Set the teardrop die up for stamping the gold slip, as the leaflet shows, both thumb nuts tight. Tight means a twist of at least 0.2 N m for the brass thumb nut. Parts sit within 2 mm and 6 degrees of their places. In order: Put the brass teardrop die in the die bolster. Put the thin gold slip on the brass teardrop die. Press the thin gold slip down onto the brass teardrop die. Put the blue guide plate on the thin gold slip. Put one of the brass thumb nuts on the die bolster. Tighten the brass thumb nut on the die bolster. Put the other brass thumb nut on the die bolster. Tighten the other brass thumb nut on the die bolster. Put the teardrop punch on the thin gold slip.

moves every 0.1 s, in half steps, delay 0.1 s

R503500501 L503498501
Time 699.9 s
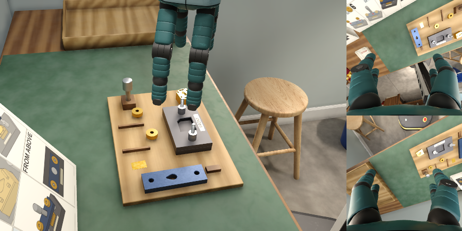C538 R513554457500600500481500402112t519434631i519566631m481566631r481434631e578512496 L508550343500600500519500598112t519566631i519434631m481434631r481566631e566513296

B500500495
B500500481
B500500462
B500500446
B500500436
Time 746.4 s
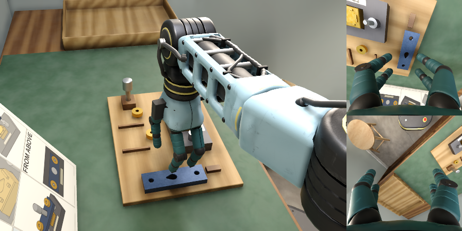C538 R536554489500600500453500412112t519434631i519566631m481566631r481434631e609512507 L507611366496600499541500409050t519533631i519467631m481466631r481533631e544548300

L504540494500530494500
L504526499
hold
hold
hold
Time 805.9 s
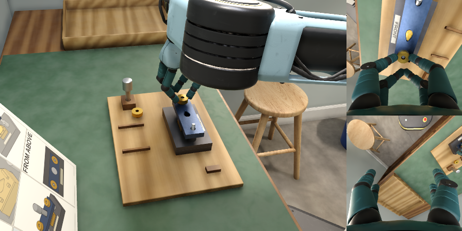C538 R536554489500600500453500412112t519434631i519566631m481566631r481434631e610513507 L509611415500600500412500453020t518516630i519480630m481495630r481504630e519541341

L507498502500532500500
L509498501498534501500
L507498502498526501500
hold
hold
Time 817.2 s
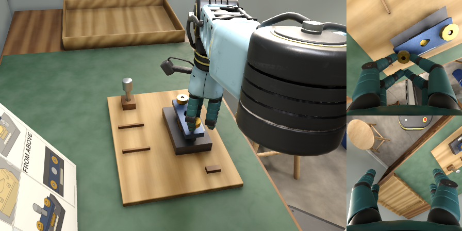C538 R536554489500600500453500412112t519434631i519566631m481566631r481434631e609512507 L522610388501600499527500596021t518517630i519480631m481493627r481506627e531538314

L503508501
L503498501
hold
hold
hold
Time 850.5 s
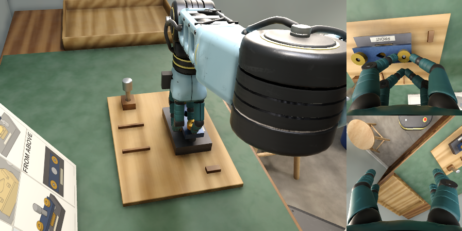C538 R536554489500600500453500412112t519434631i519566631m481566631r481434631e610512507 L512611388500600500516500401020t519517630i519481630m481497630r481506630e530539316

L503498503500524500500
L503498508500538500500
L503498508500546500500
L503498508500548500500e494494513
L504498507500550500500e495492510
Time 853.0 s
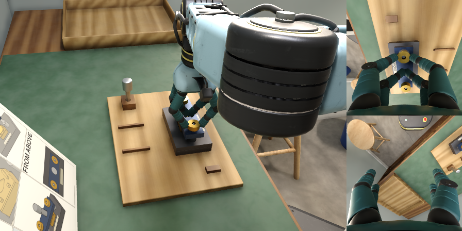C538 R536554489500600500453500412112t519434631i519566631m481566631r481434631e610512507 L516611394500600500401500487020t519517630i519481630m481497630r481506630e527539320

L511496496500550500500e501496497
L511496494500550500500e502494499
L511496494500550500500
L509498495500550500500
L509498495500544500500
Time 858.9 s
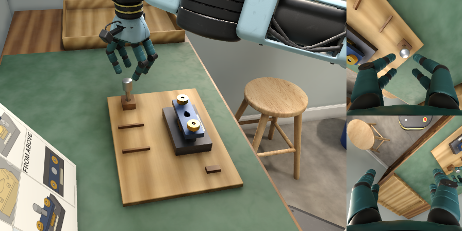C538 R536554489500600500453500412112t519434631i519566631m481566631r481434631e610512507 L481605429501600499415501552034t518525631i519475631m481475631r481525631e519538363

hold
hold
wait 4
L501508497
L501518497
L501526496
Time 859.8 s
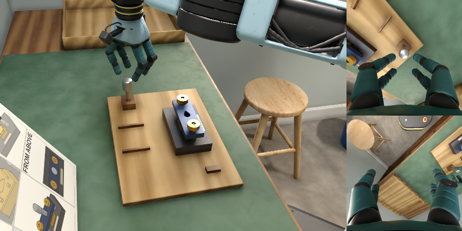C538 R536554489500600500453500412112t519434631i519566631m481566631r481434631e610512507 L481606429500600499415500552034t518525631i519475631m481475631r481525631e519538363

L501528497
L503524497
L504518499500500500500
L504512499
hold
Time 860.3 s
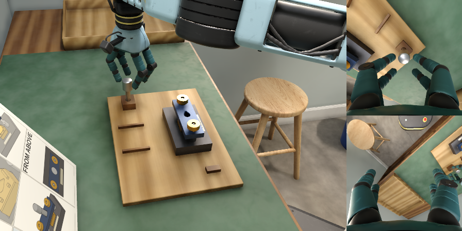C538 R536554489500600500453500412112t519434631i519566631m481566631r481434631e610512507 L481611429500600499415500552034t518525631i519475631m481475631r481525631e518541363

hold
Lt500495500i500505500m500506500r500495500
Lt500498500i500501500m500502499r500499500
Lt500495499i500508498m500509498r500492498
Lt500496500i500504500m500505500r500496500
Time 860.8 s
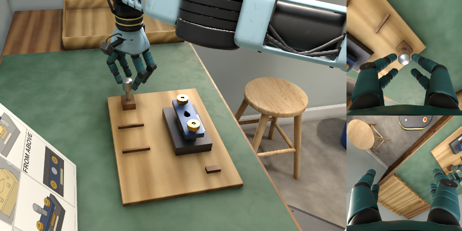C538 R536554489500600500453500412112t519434631i519566631m481566631r481434631e610512507 L481611429500600499415500552029t518522631i519478631m481478631r481523631e518541363

hold
Lt500497501i500502501m500503501r500497501
Lt500496501i500498501r500497501
Lt500501500r500496500
Lt500497499i500506499m500504499r500496499
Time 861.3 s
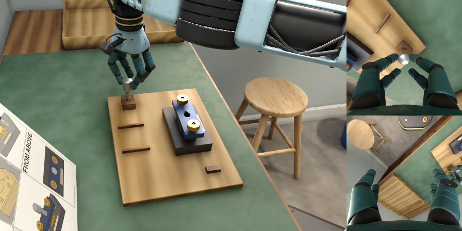C538 R536554489500600500453500412112t519434631i519566631m481566631r481434631e610512507 L481611429500600499415500552022t518518632i519480631m481485631r481517631e518541363

Lt500493497i500514496m500511496r500490496
Lt500486495i500521492m500518492r500483493
Li500520492m500516493r500485493
Lt500486495i500520492
Lr500491496
hold
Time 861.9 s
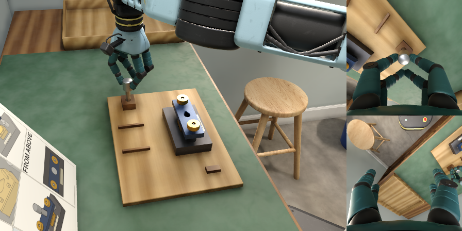C538 R536554489500600500453500412112t519434631i519566631m481566631r481434631e610512507 L481611429500600499415501552018t518516630i519482631m481495627r481507628e518541363

Lt500487495
hold
hold
Lt500488495i500519492m500508496r500492496
hold
L501496497
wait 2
L504470499i500520492m500509496r500491496
L504440499
L511410494e506458492
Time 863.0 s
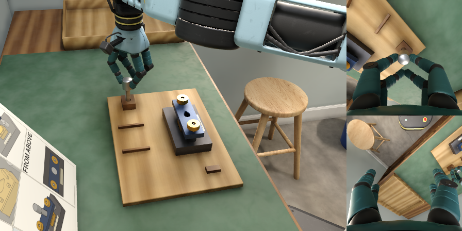C538 R536554489500600500453500412112t519434631i519566631m481566631r481434631e610512507 L481610429500600499415500552018t518516630i519482631m481495628r481507628e518541363

L521396487e507448483
L545410470
L569432454
L588462441
L600482433e511480408
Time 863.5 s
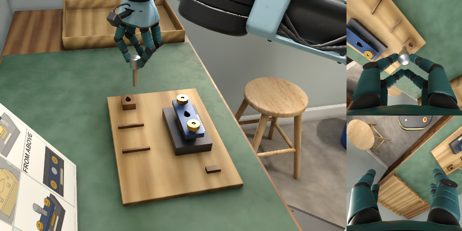C538 R536554489500600500453500412112t519434631i519566631m481566631r481434631e610512507 L488593424499600500415500552018t518516630i519482631m481495628r481507628e519532356

L603492430e514486411
L605498429e518492414
L604500432499500498500e520498420
L599506435e520502428
L578518449
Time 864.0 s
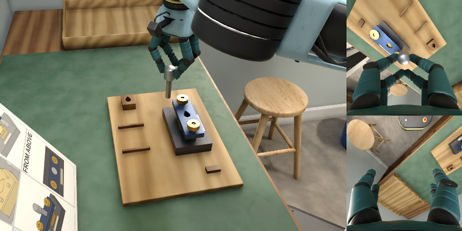C538 R536554489500600500453500412112t519434631i519566631m481566631r481434631e610513507 L508592410499600500415499552018t518516630i519482631m481495628r481507628e522529337

L554530465
L530526482
hold
L506506498
hold
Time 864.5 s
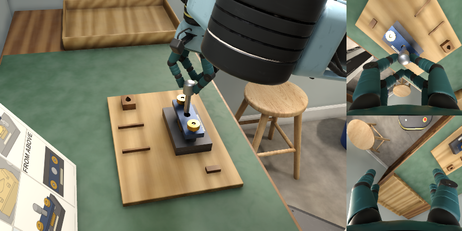C538 R536554489500600500453500412112t519434631i519566631m481566631r481434631e609513507 L516596405499600500415500552018t518516630i519482631m481495628r481507628e524531329

hold
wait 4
L502498499
L502500499497500497500
L500502500
L502506499
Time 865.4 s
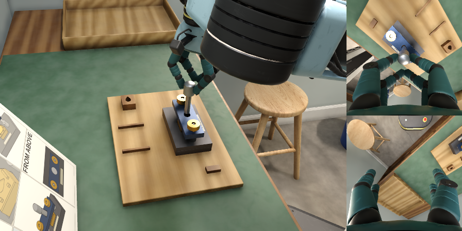C538 R536554489500600500453500412112t519434631i519566631m481566631r481434631e610513507 L517596405501600499415501552018t518516630i519482631m481495628r481507628e524531330

L502510499
L502512499
L502512499
L502512499
L502512499
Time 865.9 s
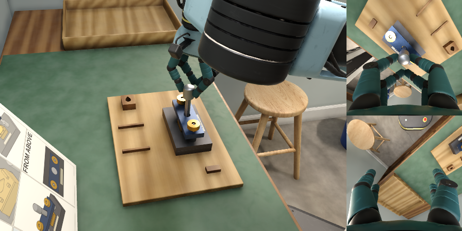C538 R536554489500600500453500412112t519434631i519566631m481566631r481434631e610513507 L516599405501600498415502552018t518516630i519482631m481495628r481507628e524532330

L502512499
L502512499499500503500
L502512499
L502512499
L502512499
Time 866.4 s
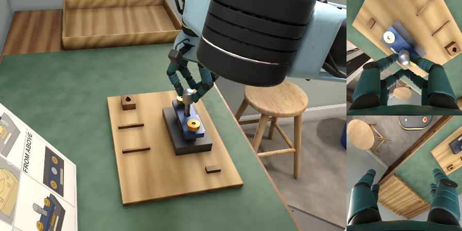C538 R536554489500600500453500412112t519434631i519566631m481566631r481434631e610513507 L516602405501600498415502552018t518516630i519482631m481495628r481507628e523533331

L502510499
hold
L502498499t500488496i500521491
hold
hold
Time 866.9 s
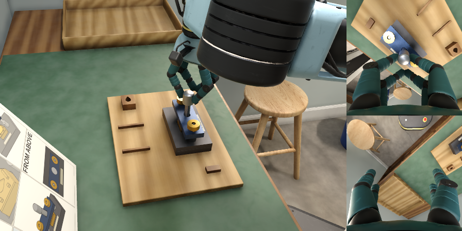C538 R536554489500600500453500412112t519434631i519566631m481566631r481434631e610513507 L517602405500600497415502552018t518516630i519482631m481495628r481507628e523533331

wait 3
Lt500494498i500511496m500504498r500495498
Lt500499500i500499500m500501500r500501500
Lt500502500i500498500m500498500r500502500
Lt500504500i500496500m500496500r500504500
Lt500509500i500493500m500486501r500511501
Lt500509500m500485502r500512502
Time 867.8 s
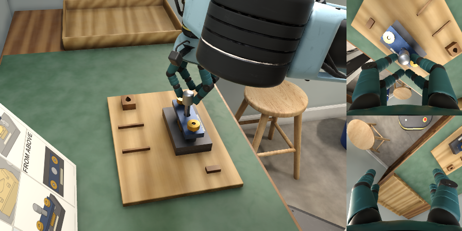C538 R536554489500600500453500412112t519434631i519566631m481566631r481434631e610513507 L516602405500600498415502552025t518520631i519479631m481492628r481511628e523533331

Lt500504500i500497500m500487502r500511502
Lm500492502r500507502
L502490499i500501500m500495501r500505501
L502474499m500497501
L502454499t500512500i500488499m500486500r500514500
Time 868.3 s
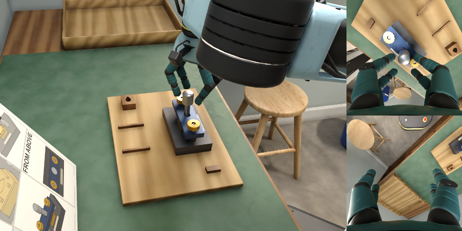C538 R536554489500600500453500412112t519434631i519566631m481566631r481434631e610513507 L516602405500600498415502552035t518526631i519474631m481477631r481524631e523533331

L502438499t500517500i500482500m500481500r500519500
L503426501
L503422501m500490500
L502420499r500504500e509472501
L502422499500500500500e509470503
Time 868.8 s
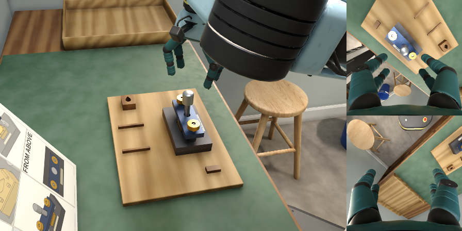C538 R536554489500600500453500412112t519434631i519566631m481566631r481434631e610513507 L516589405500600498415501552068t518542631i519458631m481458631r481542631e524530330

L502426499
L503434501
L504450499
hold
L502486499
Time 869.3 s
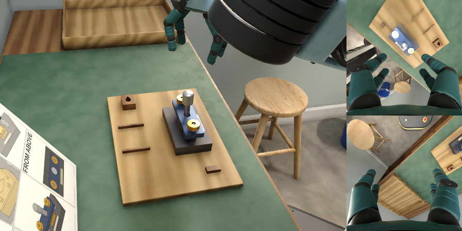C538 R536554489500600500453500412112t519434631i519566631m481566631r481434631e610513507 L516576405500600498415501552070t518542631i519457631m481457631r481543631e526525330

L502496499
hold
hold
hold
hold
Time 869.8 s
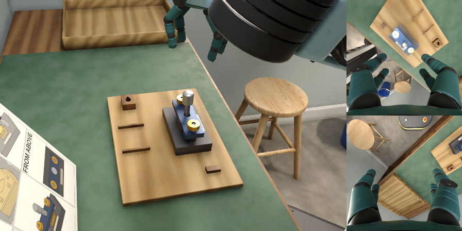C538 R536554489500600500453500412112t519434631i519566631m481566631r481434631e610513507 L516575405500600498415501552070t518542631i519457631m481457631r481543631e526525330

hold
hold
hold
hold
hold
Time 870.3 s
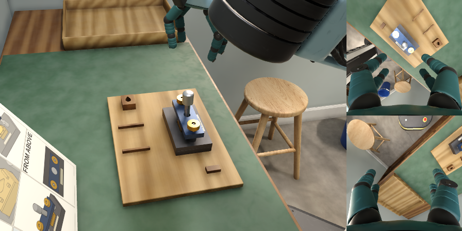C538 R536554489500600500453500412112t519434631i519566631m481566631r481434631e610513507 L516575405500600498415501552070t518542631i519457631m481457631r481543631e526525330

done
